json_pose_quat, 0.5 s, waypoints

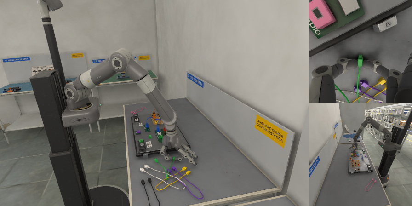R 572 -287 6, 5 -3 -100, 86 -50 6, 9, tips 0 -18 158, 30 125 157, 0 14 160, -30 125 157. Base. Camera 302 -1188 739, 18 92 -36, 98 -21 -6
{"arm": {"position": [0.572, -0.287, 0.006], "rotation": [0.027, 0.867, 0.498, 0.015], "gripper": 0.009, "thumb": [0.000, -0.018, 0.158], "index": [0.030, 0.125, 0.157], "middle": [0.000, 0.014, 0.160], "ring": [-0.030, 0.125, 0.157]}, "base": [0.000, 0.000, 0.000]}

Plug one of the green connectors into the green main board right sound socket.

{"arm": {"gripper": 0.000, "thumb": [0.000, -0.014, 0.154], "index": [0.030, 0.115, 0.164], "middle": [0.000, 0.005, 0.154], "ring": [-0.030, 0.115, 0.165]}}
